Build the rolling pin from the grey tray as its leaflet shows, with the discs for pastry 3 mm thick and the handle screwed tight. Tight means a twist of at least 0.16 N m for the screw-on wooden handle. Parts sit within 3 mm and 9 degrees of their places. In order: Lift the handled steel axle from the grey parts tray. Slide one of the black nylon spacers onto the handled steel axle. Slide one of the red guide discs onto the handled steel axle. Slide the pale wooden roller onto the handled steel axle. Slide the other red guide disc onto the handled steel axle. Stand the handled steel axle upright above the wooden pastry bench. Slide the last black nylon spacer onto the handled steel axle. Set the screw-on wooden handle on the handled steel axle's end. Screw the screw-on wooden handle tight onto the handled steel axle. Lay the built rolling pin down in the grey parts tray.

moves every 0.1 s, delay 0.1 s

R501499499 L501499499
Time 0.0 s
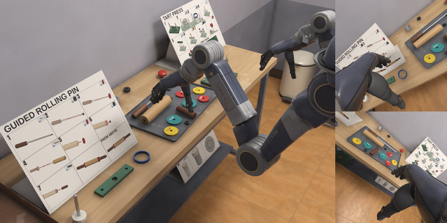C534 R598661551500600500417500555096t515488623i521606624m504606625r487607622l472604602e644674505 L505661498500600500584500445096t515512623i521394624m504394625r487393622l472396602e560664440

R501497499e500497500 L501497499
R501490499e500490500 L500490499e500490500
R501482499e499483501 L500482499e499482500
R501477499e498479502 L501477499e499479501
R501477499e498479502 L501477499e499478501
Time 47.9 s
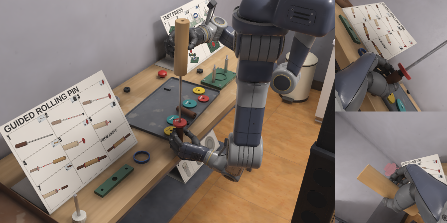C534 R510625522491501400401493509037t515520624i522572625m504572626r488571622l472568609e602660536 L510707521460486591590511541020t515472624i521436626m504438625r488439621l472441608e550661441

R501544500
R500547499501500500500
R500547499
R501547499
R501546500r500495498l500499500
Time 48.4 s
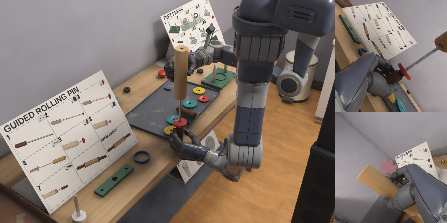C534 R510649522491502400401493509037t515520624i522572625m504572626r488571622l472568609e607661534 L510707521460486591590511541020t515472624i521436626m504438625r488439621l472441608e550661441

R501542500
R500536500
R500527499
R501517499
R501507500
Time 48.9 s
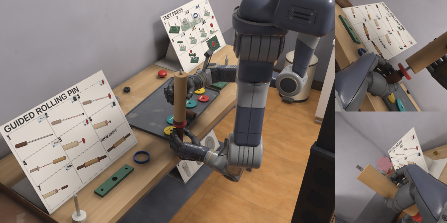C534 R510670522491502400401493509037t515520624i522572625m504572626r487571621l472568609e606661534 L510707521460486591590511541020t515472624i521436626m504438625r488439621l472441608e550661441

hold
hold
R501500499t500522495i499488498m500493498r500497499
Rt500508499i500496500m500498500r500499500
R500499499t500499500i500501500m500501500r500501500l500501500
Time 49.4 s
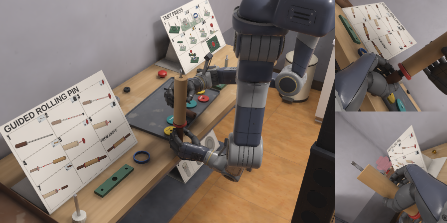C534 R510672522491502400401493509037t515520624i521572626m504572626r487572621l472568609e606661535 L510707521460486591590511541020t515472624i521436626m504438625r488439621l472441608e550661441

Rt500498500i500502500m500502500r500502500l500503500
Rt500498500i500503500m500503500r500503500l500504500
Rt500497500i500504500m500504500r500504500l500505500 Li499520493m501508496r501504499l500501500
Rt500490500i500511500m500511500r500512500l500517500
Rl500514500
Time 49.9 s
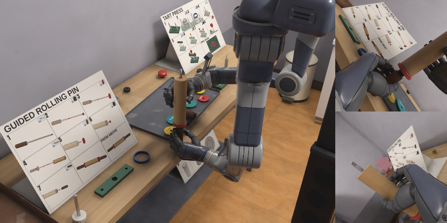C534 R510672522491502400401493509046t515516625i521577626m504576626r487576621l473573609e606661535 L510707521460486591590511541020t516472624i522436626m505438625r488439621l472441608e550661441

R501500500
Rt500498500l500504500 Lt497469488m499507497
hold
Rt500501500
R501499501l500501500
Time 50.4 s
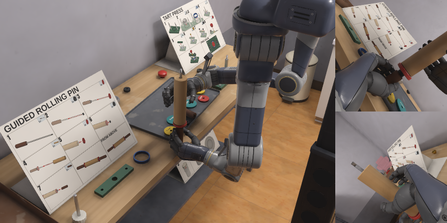C534 R510672522491502400401493509063t515508625i521586626m504585626r487585621l472588609e606661535 L510707521460486591590511541020t516472624i522436626m504438625r488439621l472441608e550661441

R502500509l500502499
R503501518500501500500
R504501526500501499500
R505501530501501499500l499502499
R504500526501501499500l499502499
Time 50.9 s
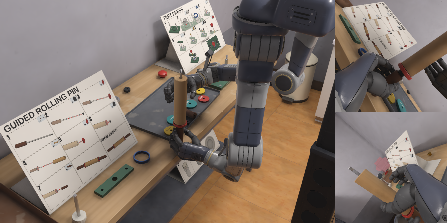C534 R511672531490502401401494510062t515508625i521586626m504585626r487585621l473587610e604660536 L510707521460486591590511541020t516472624i522436626m504438625r488439621l472441608e550661441

R503500518l499502499
R502500509
R501500502500501500500
hold
hold
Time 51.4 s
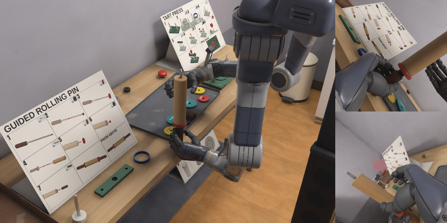C534 R512673538488503401401494512062t515508625i521586626m504585626r487585621l473585610e601660539 L510707521460486591590511541020t516472624i522436626m504438625r488439621l472441608e550661441

Rl500501500
Rt500498500i499503500m500495498r500499500
Rt500491500i497510500m500481489r500485496l501492500
Rt500484500i495514500m501463468r501462478l504468494
Rt500483499i495515498m502467461r502460459l506455472
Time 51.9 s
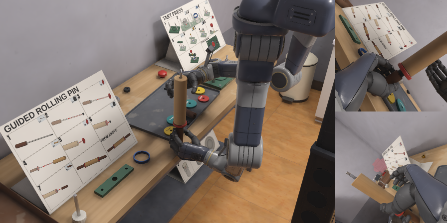C534 R512673538488503401401494512064t515503625i519593626m504570618r487575619l474579611e602660539 L510707521460486591590511541020t516472624i522436626m504438625r488439621l472441609e550661441

Rt501489498i497510498m502482464r503473456l504466454
Rr502492472l502487461
Rl500501481
Rm500500497r500500497l500501495
Rr500500496l500501496
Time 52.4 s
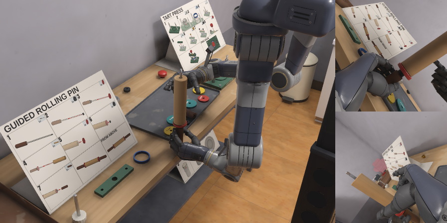C534 R512673538488503401401494512070t516488623i515604624m506544576r490540570l479538563e602660539 L510707521460486591590511541020t516472624i522436626m504438625r488439621l472441609e550661441

Rr500501497l500501497 Lm501507497l501502500
Rt500502500i500499500r500500497
R502501503501502499500t499514501i499491501
R505504507502505497500t499516500i499488501r500500499
R509507512503508494500t500515494i500492499
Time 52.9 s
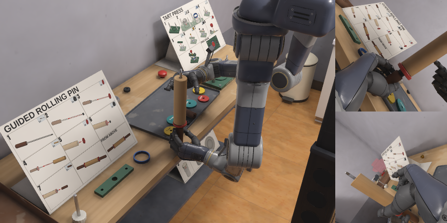C534 R512673539486504401401495514058t515497624i515595627m506544575r490540566l478539560e602660538 L510707521460486591590511541020t516472625i522436626m505438625r488439621l473441609e550661441

R512510516505511492500t500511489
R513511518505513491500t500504494i500493489
R513511517505514490500t500503494i500495493
R512511517506514490500i500497492
R512511517506514490500t500502498i500501500
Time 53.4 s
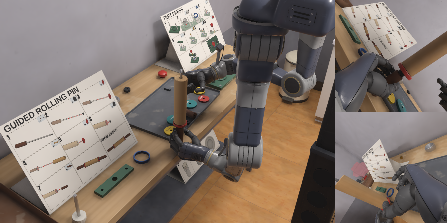C534 R517680549465517408407509536038t515511614i515584618m506544574r490540566l478539560e613662533 L510707521460486591590511541020t516472625i522436626m505438625r488439621l473441609e550661441

R512510516505514490500t500505498i501496499m500500498r500500499l500500499
R511510516505514491500t500500499i500498497m500499500r499500500
R511509515506514491500t500502499i500497499m500500499r500500499
R511509515506514490500t500505499i500495500m500500497r500500497l501500498
R510509514506514490500t500498500i500501498m500500501r500500501l501500500
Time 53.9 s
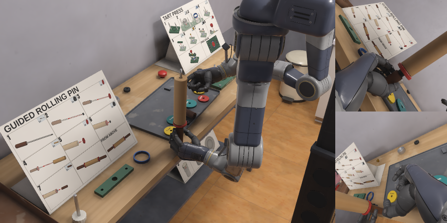C534 R523686559447534422423520561033t516514612i515581616m506544573r490540565l478539559e624661528 L510707521460486591590511541020t516472625i522436626m505438625r488439621l473441609e550661441

R509509514506514490500i500502497m500500502
R510509514505514490500r500500502
R510510514505513490500
R509510514506513490500
R509509514506514491500
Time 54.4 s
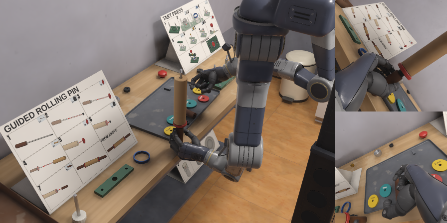C534 R528692568438553442446525581036t516512612i515582613m506544574r490540566l479539559e632660524 L510707521460486591590511541020t516472625i522436626m505438625r488439621l473441609e550661441

R509509513506514491500
R509509514506514490500
R509510514505514490500
R509510515505514490500
R509510515506514490500
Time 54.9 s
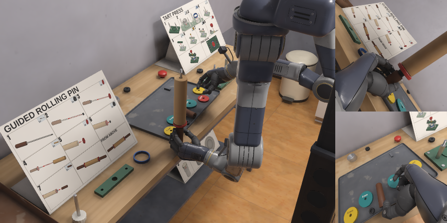C534 R532698577436569466474522594036t516512612i515582613m506544574r490540566l479539559e635659522 L510707521460486591590511541020t516472625i522436626m505437625r488439621l473441609e550661441

R509510515506514490500
R509510516506515490500
R509510516506515490500 Lt498469488i497521492m500506498
R509511516506514490500
R509512517506514490500
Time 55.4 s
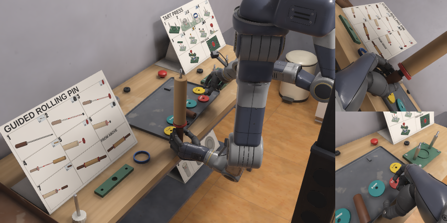C534 R537704587445583491504514599036t516512612i515582613m506544574r490540566l479539559e633660523 L510707521460486591590511541020t516472624i520436626m505437625r488439621l473441609e550661441

R509512517505514490500 Li500519493r500505498
R509511517505513491500
R507509514505511492500
R505507510503508494500
R503504506502504497500
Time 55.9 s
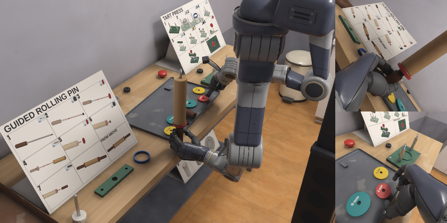C534 R542711596459591511528501596036t516512612i515582613m506544574r490540566l479539559e626661528 L510707521460487591590511541020t516472624i519436626m505437625r488439621l473441609e550661441

R502501502501502499500
hold
hold
R499501500
R493507502
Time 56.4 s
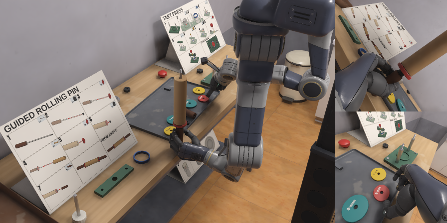C534 R543711598461591513531500595036t516512612i515582613m506544574r490540566l479539559e625661529 L510707521460486591590511541020t516472624i519436626m505437625r488439621l473441609e550661441

R488513503 Lt497470488i501519493m500507497l499502499
R488517503
R492519502
R496517501 L501503498
R499513499
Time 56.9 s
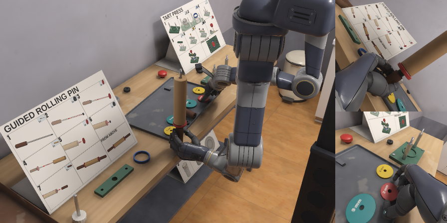C534 R538720599461591513531500595036t516512612i515582613m506544574r490540566l479539559e620662532 L510707521460487591590511541020t516472624i520436626m505437625r488439621l472442608e550661441

R500507499
R501502499
Rt499500500
hold
Rt500504496i500496495
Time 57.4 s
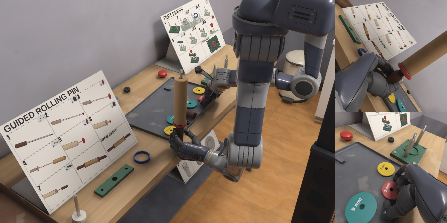C534 R537722599461591513531500595036t516512611i515582613m506544574r490540566l479539559e619662532 L510707521460487591590511541020t516472624i520436626m505437625r488439621l472441608e550661441

Rt500505495i500495495
Ri501496496
Rt501504498i501496499
Rt500501500i500499500m500500499 Lt496470488l500502500
Rt500503500i500497499m500500497r500501498l500500499
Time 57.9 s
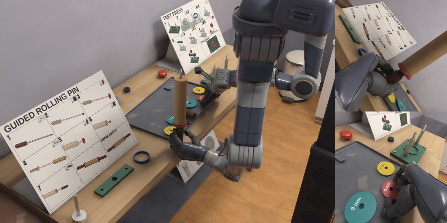C534 R538722599461591513531500595028t516517607i516577608m506544574r490540566l479539559e619662532 L510707521460487591590511541020t516472624i520436626m505437625r488439621l472441608e550661441

R501498499i500497499r500500497l500500497
R500489499500499500500t500505499i501495498m500500497r500500497
R499479497500498500500i501495499m500500497r500500497l500500498
R496470487500494500500t501506499i501494499m500500497r500500497l500501498
R493465475500489500500m500500497r500500497l501501498
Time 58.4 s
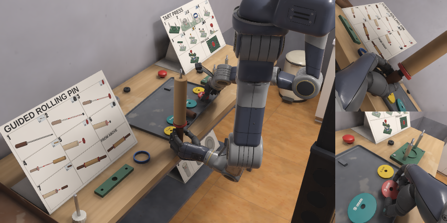C534 R537716598461591512529500596027t516518607i516576607m506544570r490540562l479539556e620662532 L510707521460487591590511541020t516472624i520436626m505437625r488439621l472441609e550661441

R491463469500485500500t501507498i501493498m500500497r500500497l501501498
R489462467500483500500t500507498m500500497r500501497l500501498
R489462466500483500500
R489463466500483500500m500500497r500501498l500500498
R489463466500483500500
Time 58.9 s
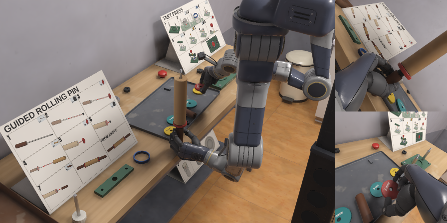C534 R532695580459591500500500600027t517518607i516576608m506544565r490541558l478541553e627661529 L510707521460487591590511541020t516472624i520436626m505437625r488439621l472441609e550661441

R489463466500483500500
R488463466500482500500m500501499r499501499l500501499
R488462466499482500500
R489462466499483500500
R488462466500483500500
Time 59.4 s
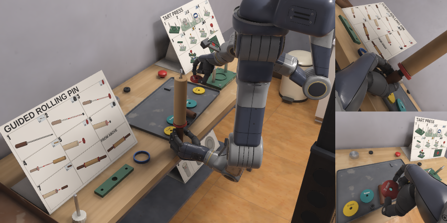C534 R526675561462591487467500594028t517518607i516576608m506545563r490542556l478542551e626661530 L510707521460487591590511541020t516472624i520436626m505437625r488439621l472441609e550661441

R488463466500482500500 Lt495470488r500504499l501501500
R488463466500482500500
R489462466500483500500
R489462466499483500500
R489464467499484500500
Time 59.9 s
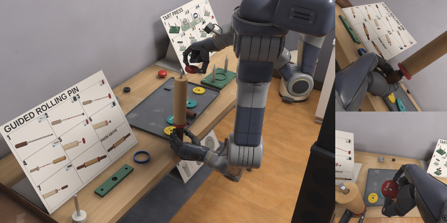C534 R520654541468591475438500579028t517518607i516576608m506545563r490542556l478542551e612661536 L510707521460487591590511541020t516472624i520436626m505437625r488439622l473441609e550661441

R489467469500485500500
R492474476500488500500
R495482484500492500500
R498490492
Li501519493m499506498r500505498l499502499
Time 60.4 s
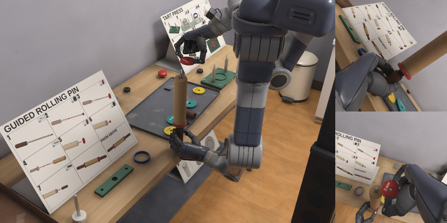C534 R515640528474592469422499563028t517518607i516576608m506545563r490542556l478542551e594657540 L510707521460487591590511541020t516472624i520436626m505437625r488439621l473441609e550661441

R501500500499500500500
R501500500
hold
hold
R499500498
R498500495501500499500
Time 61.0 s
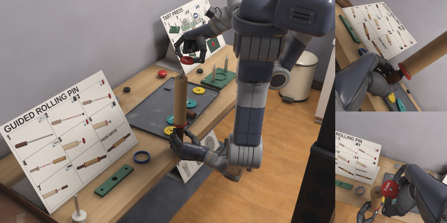C534 R515640528475591468422500563028t517518607i516576608m506545563r490542556l478542551e592657540 L510707521460487591590511541020t516472624i522436626m504438625r488439621l472441608e550661441

R495501492501500498500
R493502489
R493502488500500498500
R493501489
R495501491501500499500
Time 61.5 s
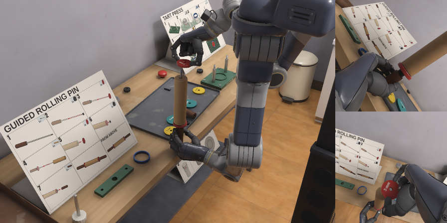C534 R512641524477592469423502563028t517518607i516576608m506545563r490542556l478542551e589655539 L510707521460487591590511541020t516472624i522436626m504438625r488439621l472441608e550661441

R497501494
R499501497
R500502499 Lt494469488l500502500
R501503500
R501504500t498507498r500501499
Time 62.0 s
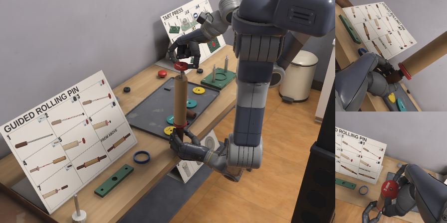C534 R510642521478593470423502563028t517518607i516576608m506545563r490542556l478542551e587655539 L510707521460487591590511541020t516472624i522436626m504438625r488439621l472441609e550661441

R501504500
R501505500
R501506500
R501507500
R501509500
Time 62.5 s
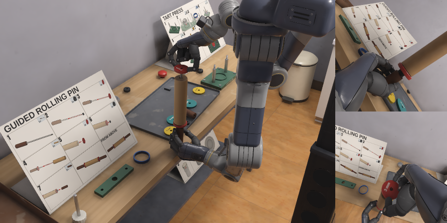C534 R510644521478593470423502563028t515518607i516577608m506545563r490543556l478542551e590656539 L510707521460487591590511541020t516472625i522437626m504438625r488439621l473441609e550661441

R501511500
R501512500
R501511500
R501507500
hold
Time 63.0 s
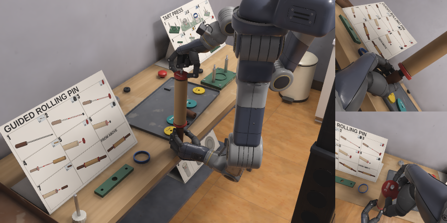C534 R510650521478593470423502563028t515518607i516577608m506545563r490543556l478542551e595658538 L510707521460487591591511541020t516472625i522437626m504438625r488439621l473441609e550661441

hold
Rt501505499i501494499
Rt500502500i500498500
R500499499t500499500i500501500
Rt499498501i500503501
Rt499497502i499504503
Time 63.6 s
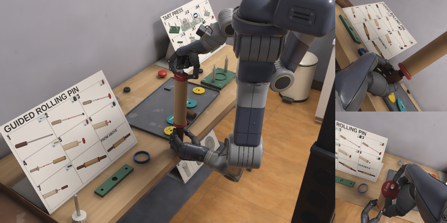C534 R510651521478593470423502563029t516517607i516577608m506545563r490543556l478542551e595658538 L510707521460487591590511541020t516472625i522437626m504438625r488439621l473441609e550661441

Rt499495504i499505505m500499502r500499502l500499501
Ri499503504m500499506r500499504l501498503
Rt500497503m500498507l501498506
Rm500499507r500499506l500500504
Rm500500505l500500502
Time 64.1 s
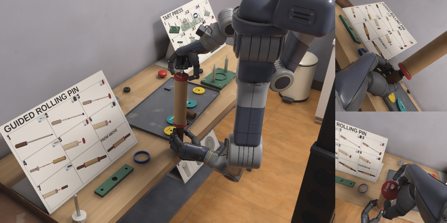C534 R510651521478593470423502563036t515512612i515582613m506543568r490542559l479540554e595658538 L510707521460487591590511541020t516472625i522437626m504438625r488439621l473441609e550661441

R503499501r500499505l500500502
R508496508m500501502r500500502
R515494517r500500502
R520494525500497500500l501500501
R523496530500494500500
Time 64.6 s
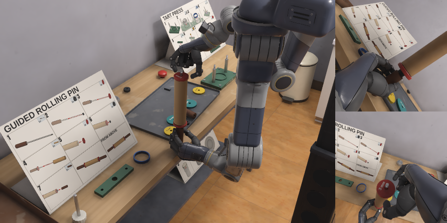C534 R513649525478593470423502563037t515511613i515582613m506544574r490541565l478540558e597659539 L510707521460487591591511541020t516472625i522437626m504438625r488439621l473441609e550661441

R519502530500489500500 Ll499501500
R513508526501484500500l500499501
R509512523501483500500
R507515521501483500500
R506518518501482500500
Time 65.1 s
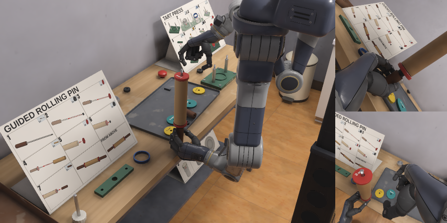C534 R522652540485593466410502544037t515511613i515582613m506544574r490541566l478539559e606660539 L510707521460487591590511541020t516472625i522437626m504438625r488439621l472441609e550661441

R505521514502482501500
R503523510502483501500
R502526506501483501500
R501528503501483501500
R500529501501483500500
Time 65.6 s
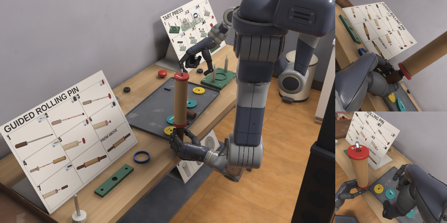C534 R524664547496594465401500512037t515511613i515582613m506544574r490541566l478539559e610661539 L510707521460487591590511541020t516472625i522437626m504438625r488439621l472441609e550661441

R500529501501483500500
R500528501501483501500
R500528501502483501500
R500528500502483501500
R499528500501483501500
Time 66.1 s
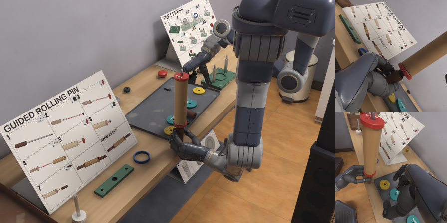C534 R524680548507594467402500479037t515511613i515582613m506544574r490541566l478539559e609661540 L510707521460487591591511541020t516472625i522437626m504438625r488439621l472441609e550661441

R499528500501483501500
R500529501501483500500
R500529501502483500500
R500528500502482501500
R500528500501483501500
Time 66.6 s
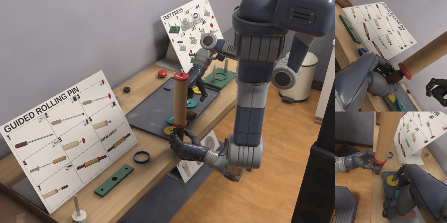C534 R524696549516595473415500448037t515511613i515582613m506544574r490541566l478539559e604659545 L510707521460487591590511541020t516472625i522437626m504438625r488439621l472441609e550661441

R500528500501484501500
R499526500501485501500
R499520500501488501500
R500513500501492500500
R501507499
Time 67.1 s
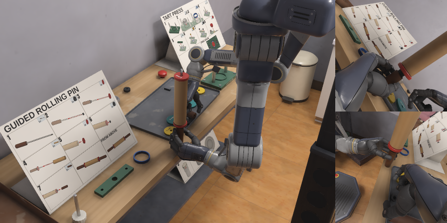C534 R524711550522596480433500425037t515511613i515582613m506544574r490541566l478539559e596656550 L510707521460487591591511541020t516472625i522437626m504438625r488439621l472441609e550661440

hold
hold
R501499500
Rt501504495i501496495
R500502500t502512494i502488495
